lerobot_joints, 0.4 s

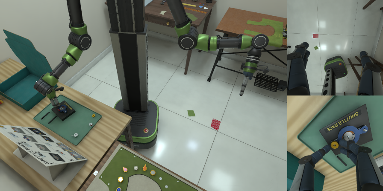R joints 30 2 71 -35 -93 -58, 338 -441 64, 0 0 -100, 84 54 0, 22, tips 0 -20 146, 12 19 147, -12 19 147. L joints 80 20 81 42 -102 79, 247 722 266, 7 15 -99, 89 -45 0, 126, tips 0 75 145, 12 -74 147, -12 -74 147. Torso joints 836. Base. Camera 1026 268 1022, -64 -10 -76, -13 99 -3
{"right_j1.pos": 30.0, "right_j2.pos": 1.7, "right_j3.pos": 71.2, "right_j4.pos": -34.9, "right_j5.pos": -93.2, "right_j6.pos": -58.4, "right_grip.pos": 17, "right_thumb_x.pos": 0.0, "right_thumb_y.pos": -19.8, "right_thumb_z.pos": 145.6, "right_index_x.pos": 11.5, "right_index_y.pos": 19.0, "right_index_z.pos": 146.5, "right_middle_x.pos": -11.5, "right_middle_y.pos": 19.1, "right_middle_z.pos": 146.6, "left_j1.pos": 80.2, "left_j2.pos": 19.9, "left_j3.pos": 81.2, "left_j4.pos": 41.8, "left_j5.pos": -102.1, "left_j6.pos": 78.5, "left_grip.pos": 100, "left_thumb_x.pos": 0.0, "left_thumb_y.pos": 75.2, "left_thumb_z.pos": 145.4, "left_index_x.pos": 11.5, "left_index_y.pos": -74.1, "left_index_z.pos": 146.5, "left_middle_x.pos": -11.5, "left_middle_y.pos": -74.1, "left_middle_z.pos": 146.5, "t1.pos": 835.7, "forward.pos": 0.0, "left.pos": 0.0, "turn_left.pos": 0.0}

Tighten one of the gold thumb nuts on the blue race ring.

{"right_j1.pos": 30.4, "right_j2.pos": -8.9, "right_j3.pos": 82.2, "right_j4.pos": -40.7, "right_j5.pos": -56.8, "right_j6.pos": -104.6, "right_grip.pos": 17, "right_thumb_x.pos": 0.0, "right_thumb_y.pos": -19.5, "right_thumb_z.pos": 145.8, "right_index_x.pos": 11.5, "right_index_y.pos": 19.5, "right_index_z.pos": 146.5, "right_middle_x.pos": -11.5, "right_middle_y.pos": 19.0, "right_middle_z.pos": 146.6, "left_j1.pos": 80.2, "left_j2.pos": 19.9, "left_j3.pos": 81.2, "left_j4.pos": 41.8, "left_j5.pos": -102.1, "left_j6.pos": 78.6, "left_grip.pos": 100, "left_thumb_x.pos": 0.0, "left_thumb_y.pos": 75.2, "left_thumb_z.pos": 145.4, "left_index_x.pos": 11.5, "left_index_y.pos": -74.1, "left_index_z.pos": 146.5, "left_middle_x.pos": -11.5, "left_middle_y.pos": -74.1, "left_middle_z.pos": 146.5, "t1.pos": 835.7, "forward.pos": 0.0, "left.pos": 0.1, "turn_left.pos": 0.0}
